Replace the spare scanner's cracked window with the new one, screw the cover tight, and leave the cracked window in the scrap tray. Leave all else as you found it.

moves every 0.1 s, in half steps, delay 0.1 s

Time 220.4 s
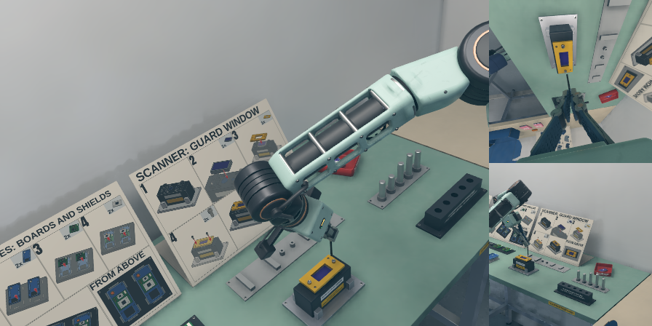C535 R519653397536582545423499564004e575568383

R498514495501504498500e485496491
R502508501e496488489
R504504502e503492495
Re501498498
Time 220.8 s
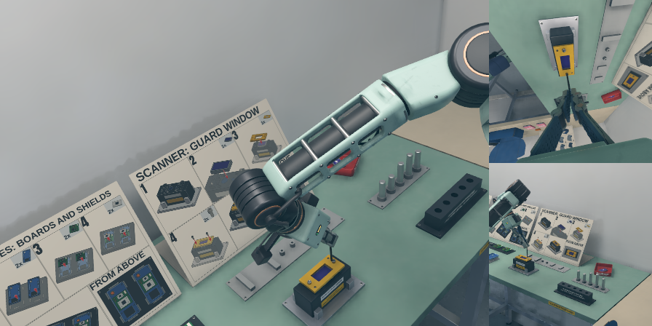C535 R518656396539581544425500566004e572567381

R500502500
hold
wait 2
R502500501
R503500503
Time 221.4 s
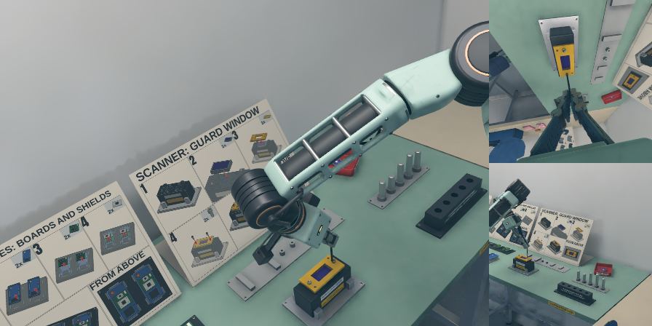C535 R519656396538581544425500566004e572567381

R505502504
R503504503
R501504503
R500506500
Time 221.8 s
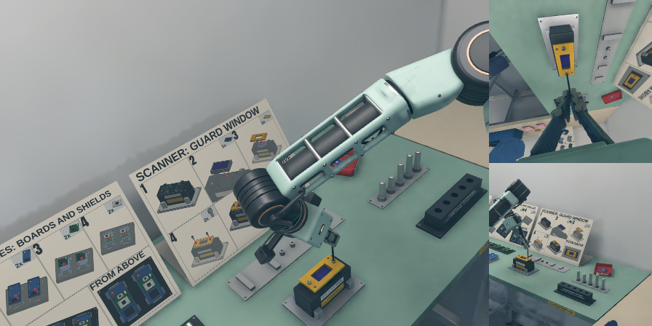C535 R519657397538581544425500566004e573567381

R500506500
R500506500
R500504500
hold
